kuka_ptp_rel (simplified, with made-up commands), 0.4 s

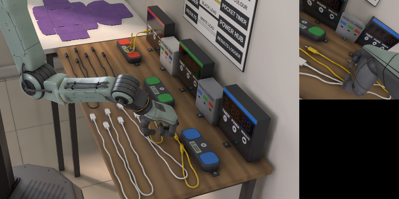R joints 18 11 99 29 -86 -38, 599 -42 799, -4 9 -100, 89 46 0, 9, tips 22 36 129, 23 77 131, 8 53 85, -14 48 79. Torso joints 617. Base. Camera 747 -1124 1702, -14 81 -57, 98 19 4

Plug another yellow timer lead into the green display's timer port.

PTP_REL {A1 -0.29, A2 0.34, A3 2.30, A4 -0.27, A5 -2.43, A6 2.21}
SET_middle({middle_x 0.0, middle_y -0.4, middle_z 2.2})
